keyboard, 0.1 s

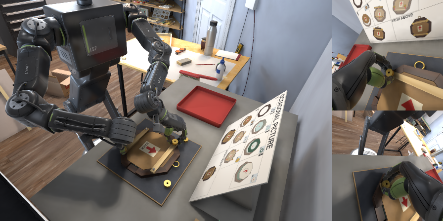R -142 578 469, 0 100 0, -22 0 98, 16, tips 14 30 124, 24 61 125, 6 62 126, -10 43 56, -22 42 51. L 55 579 512, 0 100 0, -97 0 -22, 17, tips 15 -32 125, 24 -64 125, 6 -62 126, -10 -43 56, -22 -41 51. Base. Camera 632, 2 64 77, 100 -4 0

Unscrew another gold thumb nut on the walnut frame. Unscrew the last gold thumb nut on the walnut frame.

R> e2 z3 thumb 0 -2 0 index 0 2 0 middle 0 1 0 L> e2 z3 thumb 0 2 0 index 0 -1 0 middle 0 -1 0
